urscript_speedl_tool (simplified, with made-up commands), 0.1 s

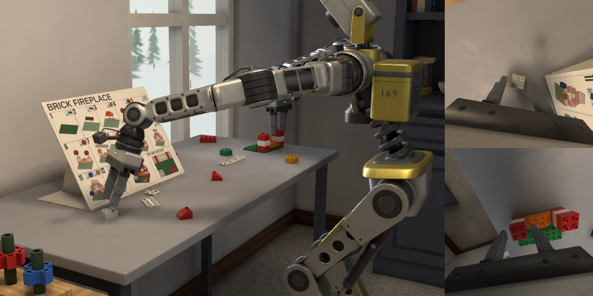R 208 411 2128, 0 100 0, -61 0 -79, 50. L -269 426 1348, -33 93 -18, -47 0 88, 50. Base. Camera 479, 0 22 98, 100 0 0

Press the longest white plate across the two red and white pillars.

right: speedl(in_tool([0.005, 0.099, -0.115, 0.00, 0.01, 0.26]), a=5)
right: rq_move(138)
left: speedl(in_tool([0.000, 0.000, 0.000, 0.00, 0.00, 0.00]), a=5)
left: rq_move(140)
set_base([0.000, 0.000, 0.00])
